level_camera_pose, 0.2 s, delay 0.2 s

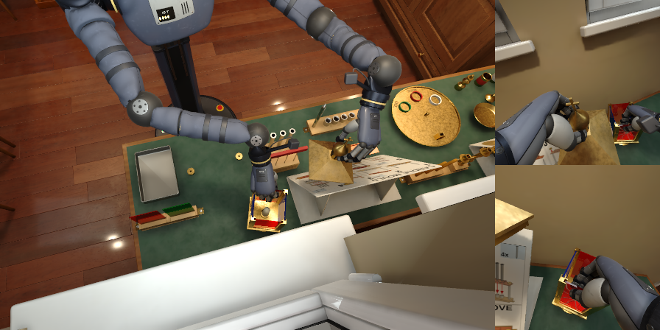R 128 890 242, 35 94 -3, -9 0 -100, 0, tips 15 39 125, 21 53 125, 4 53 126, -13 53 122, -28 52 110. L 282 699 306, -40 90 -19, -23 10 97, 21, tips 15 -28 124, 21 -67 125, 3 -62 125, -12 -59 122, -27 -61 109. Camera 1074, 4 94 35, 100 -4 0
R532722311535594497491500400000t500500500i500500500m500500500r500500500l500500500 L570675326460590481477510597021t500500500i500500500m500500500r500500500l500500500

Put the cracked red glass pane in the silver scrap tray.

R532719311535594497491500400000t503524489i499490495m501493496r501497499l501498499 L570675327460590481477510597006t502485495i500508499m500504499
